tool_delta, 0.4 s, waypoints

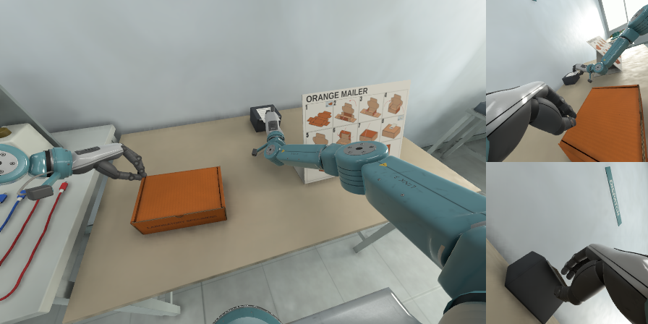R 124 435 661, 17 47 87, -13 -86 49, 26, tips 15 27 124, 21 67 125, 4 67 125. L -277 364 295, 42 91 8, -46 29 -84, 0, tips 15 -41 123, 22 -51 125, 5 -49 125. Base. Head -14 47. Camera 513, 0 73 68, 100 0 0

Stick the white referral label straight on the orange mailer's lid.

R500500500500500500490t500504500i500494500m500493500 L500500500t501497500i499503499m500501500 B500500500 E499500
